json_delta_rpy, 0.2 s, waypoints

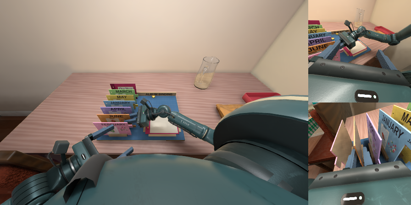R 451 -49 864, 42 84 -33, 90 -45 0, 20. L 295 3 983, 32 -93 -20, -95 -33 1, 110. Base. Head -27 46. Camera 101 -36 1332, 62 -31 -72, -45 -89 0

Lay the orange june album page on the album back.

{"right": {"position": {"x": -0.3, "y": -0.8, "z": 0.1}, "rotation": {"roll": -0.4, "pitch": 0.2, "yaw": 0.0}, "grip": 0.14}, "left": {"position": {"x": 0.1, "y": 0.1, "z": 0.0}}, "base": {"forward": -0.1, "left": 0.0, "turn_left": 0.0}, "head": {"pan": 0.1, "tilt": 0.0}}
